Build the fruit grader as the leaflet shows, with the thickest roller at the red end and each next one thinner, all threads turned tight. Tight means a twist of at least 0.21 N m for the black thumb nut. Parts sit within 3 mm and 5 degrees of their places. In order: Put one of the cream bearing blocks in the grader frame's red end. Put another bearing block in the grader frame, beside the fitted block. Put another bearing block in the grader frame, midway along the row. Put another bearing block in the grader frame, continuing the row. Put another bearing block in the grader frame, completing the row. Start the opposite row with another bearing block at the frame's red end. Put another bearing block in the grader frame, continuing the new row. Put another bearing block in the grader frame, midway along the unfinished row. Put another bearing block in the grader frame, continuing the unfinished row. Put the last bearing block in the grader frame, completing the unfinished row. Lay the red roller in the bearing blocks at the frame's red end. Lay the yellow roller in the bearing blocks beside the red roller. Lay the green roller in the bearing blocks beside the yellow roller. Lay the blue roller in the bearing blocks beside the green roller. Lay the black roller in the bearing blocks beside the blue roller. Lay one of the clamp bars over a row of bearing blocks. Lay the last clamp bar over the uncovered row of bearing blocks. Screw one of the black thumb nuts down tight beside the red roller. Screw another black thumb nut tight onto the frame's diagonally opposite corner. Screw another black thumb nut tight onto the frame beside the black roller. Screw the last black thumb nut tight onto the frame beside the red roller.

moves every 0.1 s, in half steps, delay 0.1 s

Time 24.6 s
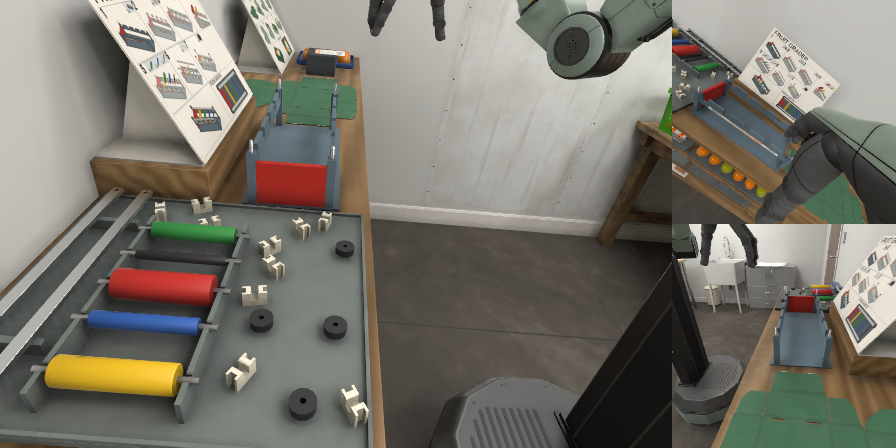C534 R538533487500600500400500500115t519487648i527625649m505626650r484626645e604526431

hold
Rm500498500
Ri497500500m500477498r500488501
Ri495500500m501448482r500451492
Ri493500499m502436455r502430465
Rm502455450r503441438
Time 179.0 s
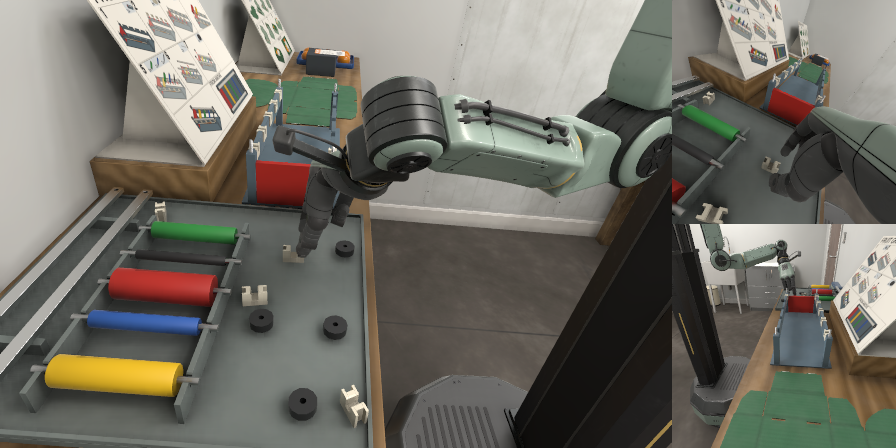C534 R493586372471596499498500600018t520530648i520583650m508553590r487548580e593545376

Rt499503500i500496500
Rt500501500i500499500
Rt501505499i501495499m500500498r500500499
Rt500501500i500499500m499500500r500500501
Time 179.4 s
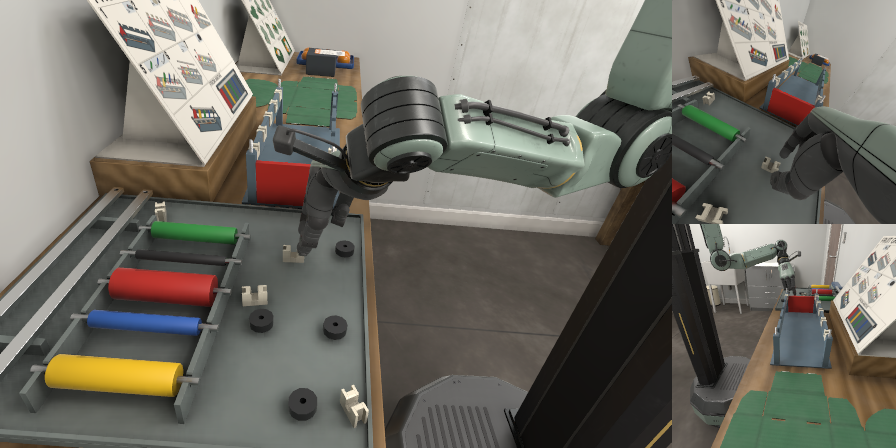C534 R493586372471596499498500600013t519533648i520579650m508553590r487548580e593545376

Rt500502500i500497500r500500499
Rt500498501i500502501m500500501r500500501
Rt500501500i500499500r500500499
R494510502t500499500i500501500r500500501
R484526509503498501500
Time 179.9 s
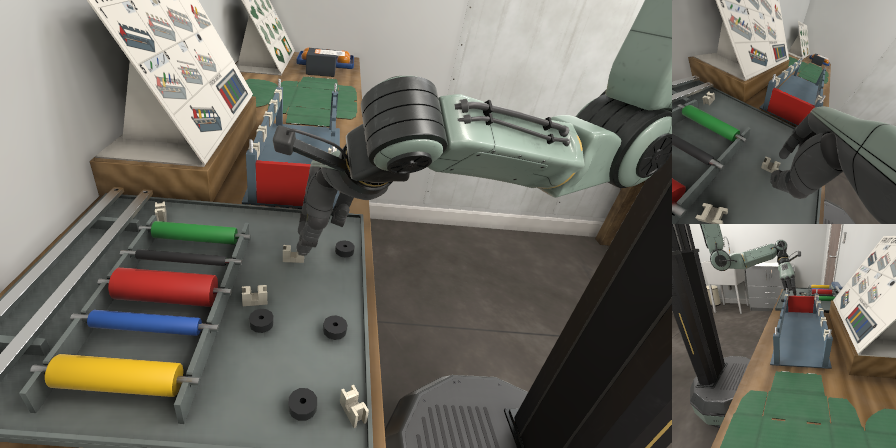C534 R493586372471596499498500600011t519535649i521577650m508552589r487548580e593545376

R481536511
R486538508502498499500
R493528503
R498512501t500501500
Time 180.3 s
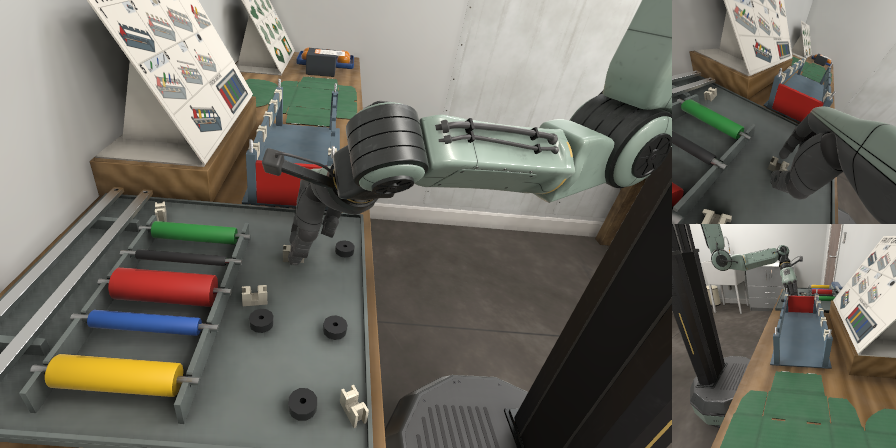C534 R490594374471596500497499600011t519534648i521578650m508553590r487548580e591545376

hold
hold
hold
Rt500503500i500497500
Rt500504500i500496500
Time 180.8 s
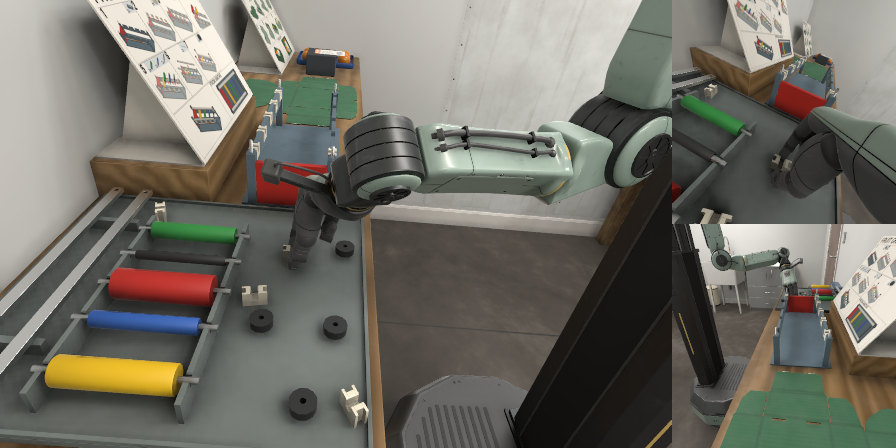C534 R490595374471596500496499600011t519535648i521578650m508553590r487548580e591545376

Rt500504500i500496500
Rt500504500i501496500
Rt500504500i501496500
Rt499504500i500496500
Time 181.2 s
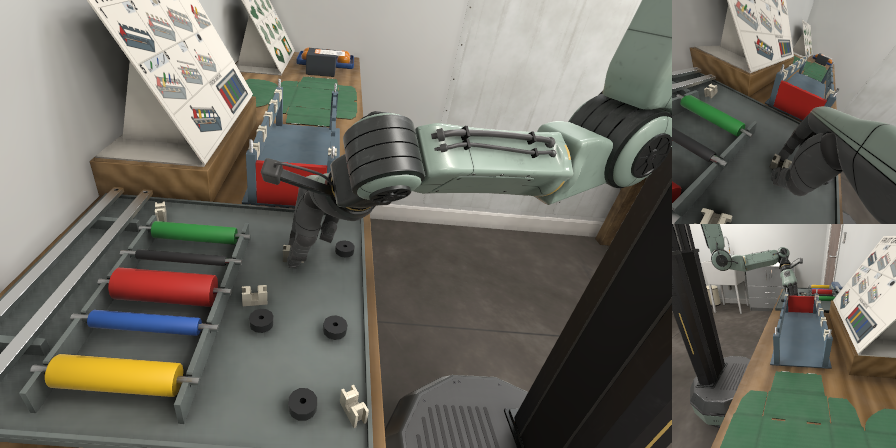C534 R490595374471596500496499600005t520539649i521573650m508553590r487548580e591545376

Rt500504500i500496500
Rt500503499i500497499r500500499
Rt500507497i501493497m500500497r500500497
Rt501512496i502489496m500499496r500500496
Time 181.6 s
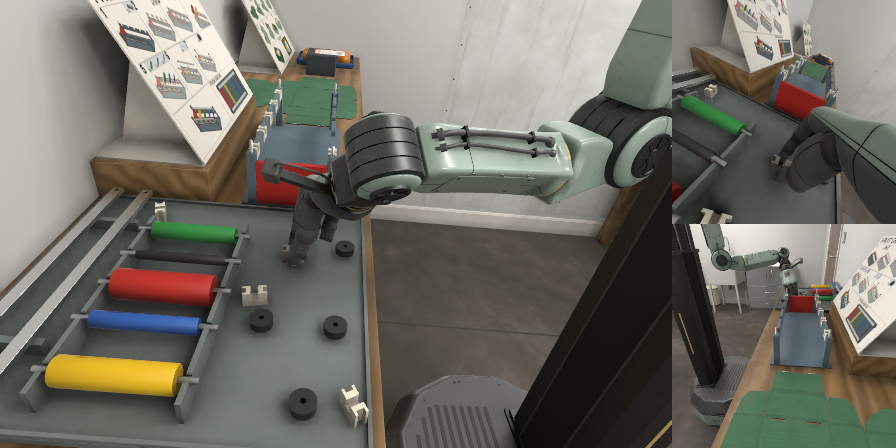C534 R490595374471596500496499600001t520541649i521571651m508553590r487548580e591545376

R500490500i502489496r500500496
R500472500m500500496r500500496
R499448507500492500500t501509497i501491497m500500496r500500497
R495428519500478500500t501505499i501495499m500500496r500500497
